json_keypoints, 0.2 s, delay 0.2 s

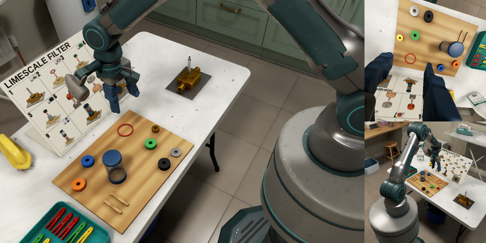R 556 329 207, -3 7 -100, -21 97 8, 69. Base. Camera -48 597 876, 49 -43 -76, -66 -75 0
{"arm": {"points": [560.0, 320.3, 326.9, 565.2, 285.6, 203.8, 546.4, 372.3, 210.8]}, "base": [0.0, 0.0, 0.000]}

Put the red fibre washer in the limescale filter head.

{"arm": {"points": [606.2, 308.3, 312.8, 613.7, 275.2, 189.4, 593.3, 361.4, 197.1]}, "base": [0.0, 0.2, 0.000]}
